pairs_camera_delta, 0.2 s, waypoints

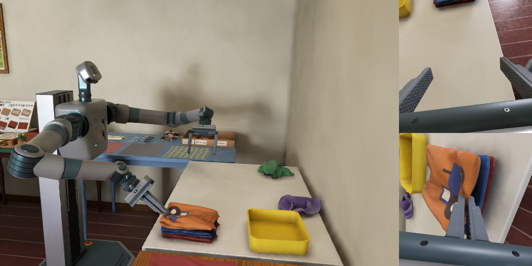R -139 328 1367, 75 66 5, -66 73 20, 5. L 12 102 1827, -11 84 -53, -99 -5 12, 128. Base. Camera 1472, 2 -97 -22

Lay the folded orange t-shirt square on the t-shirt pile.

R: position x=-7 y=+3 z=+2 rotation rx=+0.5 ry=+0.0 rz=+0.0 grip=-5 | L: position x=+0 y=+0 z=+1 rotation rx=+0.4 ry=-0.4 rz=+0.1 | base forward=+1 left=+0 turn_left=+0.0
